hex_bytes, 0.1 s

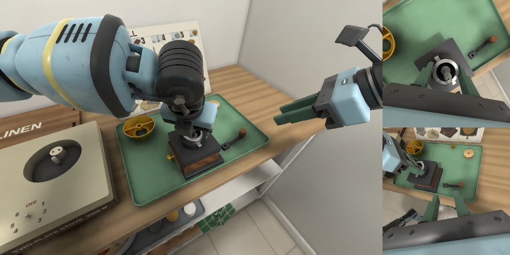R 202 222 253, -51 76 41, 62 0 78, 32. L 6 307 279, 11 94 32, 95 0 -31, 55. Base. Head -2 46. Camera 419, 0 72 69, 100 0 0

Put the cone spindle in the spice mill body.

800800800800800800B527FF800806800800800574800800800800800
